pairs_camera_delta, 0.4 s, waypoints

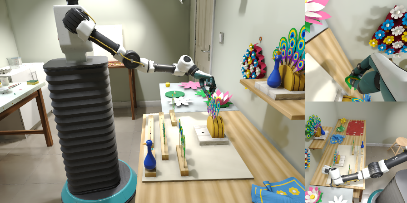R 313 -42 1215, 13 96 -23, 99 -14 -5, 0, tips 15 39 124, 24 49 125, 7 51 125, -10 43 56, -22 42 51. Base. Camera 1332, -4 -94 -35

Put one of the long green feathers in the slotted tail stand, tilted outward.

position x=+1 y=+7 z=-8 rotation rx=-0.9 ry=+1.9 rz=-0.1 thumb thumb_x=+2 thumb_y=+16 thumb_z=-6 index index_x=-3 index_y=-8 index_z=-4 middle middle_x=-1 middle_y=-6 middle_z=-3 ring ring_x=+0 ring_y=+0 ring_z=-1 little little_x=+1 little_y=+0 little_z=+0 | base forward=+0 left=+0 turn_left=+0.0
